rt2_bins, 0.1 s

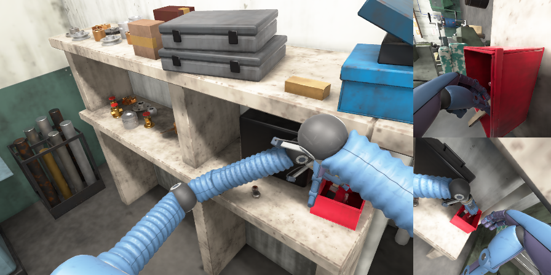R 632 -43 296, 0 0 -100, 100 0 0, 116, tips 15 -27 139, 23 111 142, 6 111 142, -11 111 137. L 916 20 80, 70 5 -71, 4 99 10, 15, tips 14 -26 144, 23 -58 142, 6 -56 142, -9 -36 57. Camera 98 -236 816, 54 63 -55, 71 -70 -10

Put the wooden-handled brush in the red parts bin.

0 128 128 128 128 128 128 0 128 128 128 128 128 128 128 128 128 128 128 128 128 128 128 128 128 128 249 128 132 128 128 125 129 128 125 129 128 128 128
